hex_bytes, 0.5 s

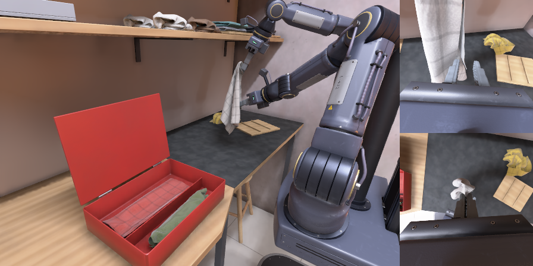R 186 92 957, -35 91 24, 43 -7 90, 2. L 202 247 966, -52 47 71, 81 1 59, 28. Base. Camera 471, 1 38 93, 100 -2 0

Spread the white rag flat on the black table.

803805805800800800FCA7E67C292B8457FB7C5C8C800800800
